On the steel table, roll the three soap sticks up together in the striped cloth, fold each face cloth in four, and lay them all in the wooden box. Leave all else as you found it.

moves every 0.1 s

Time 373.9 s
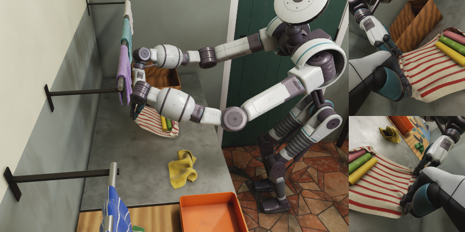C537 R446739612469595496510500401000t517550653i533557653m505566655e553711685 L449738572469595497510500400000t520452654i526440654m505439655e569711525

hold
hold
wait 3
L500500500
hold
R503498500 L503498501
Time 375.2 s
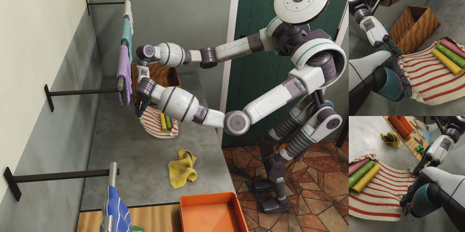C537 R454735613472596497510500400000t516550653i533557653m505566655e555714690 L457733573472596497510500400000t520452654i526440654m505439655e572713521

R523489503500500497500 L523488502500500497500
R523489502500500497500 L523488502500500496500
R523489502500500496500 L523487503501500496500
R522488502501500496500 L523489502501500496500
R523489502501500496500 L523489502501500496500e507502488
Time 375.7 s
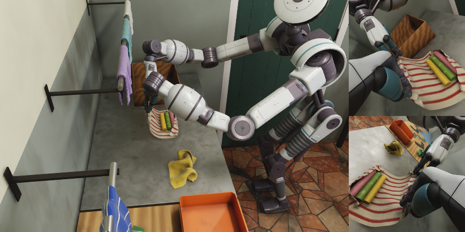C537 R466728614477597498510500400000t516550653i533557653m505566655e558717696 L470727575477597498510500401000t520452654i526440654m505439655e577717515

R525489502500500496500 L524488503500500496500
R525489503500500495500 L525488503500500496500
R524488503500500495500e503499510 L525487503501500496500
R522487502500500496500 L522488502501501496500
R520489502500500496500 L519489502501501496500
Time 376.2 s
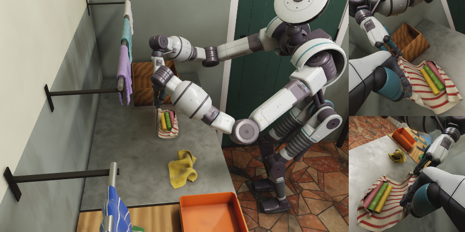C537 R480722615483599498509499400000t516550653i532557653m505566655e560718702 L483721576483599498510500400000t520452654i526440654m505439655e580717510

R516490502 L515491502500500496500
R511491501500500497500 L511491501500500497500
R509491501 L509490501
R508491500 L508490501501500498500
R507490501501500499500 L507490501
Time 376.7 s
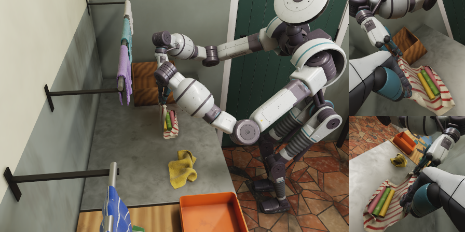C537 R485718616487599498509499400000t516550653i532557653m505566655e560718704 L489716577487599499510500400000t520452654i526440654m505439655e581717508

R507490501501499498500 L507491501500500499500
R506490501 L506491501500500499500
R505491500500500499500 L505491500500500498500
R505492501 L505491500
R505493501500500499500 L505492501
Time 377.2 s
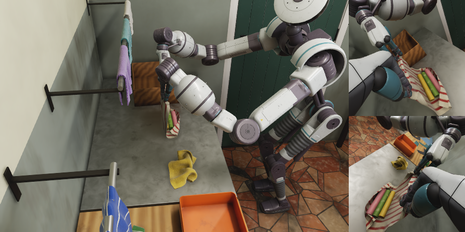C537 R489713616489599499510500400000t516550653i532557653m505566655e559716704 L492711577489599499510500400000t520452654i526440654m505439655e580715507

R504493501 L504493501
R503493500 L503494500
R502495500 L502496500
R501497500 L501497500500500499500
hold
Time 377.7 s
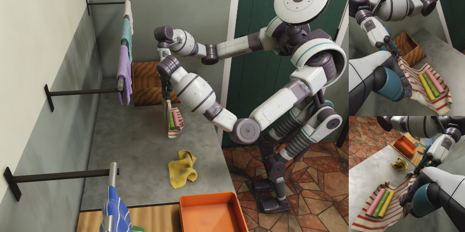C537 R490710616489599499510500400000t516550653i532557653m505566655e559715704 L493709577490599499510500400000t520452654i526440654m505439655e580714507

R500499500
hold
hold
hold
R505501501500500499500 L504501501
R509503503 L509503503
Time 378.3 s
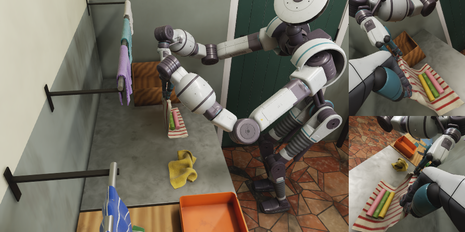C537 R491711616490599499510500401000t516550653i532557653m505566655e559715704 L494709577490599499510500400000t520452654i526440654m505439655e580715507

R514506504500500499500 L514506504500500499500
R517507505500500499500 L518507504
R520509505500500498500 L520509504500500498500
R521510504 L521510505
R521511504 L521511505
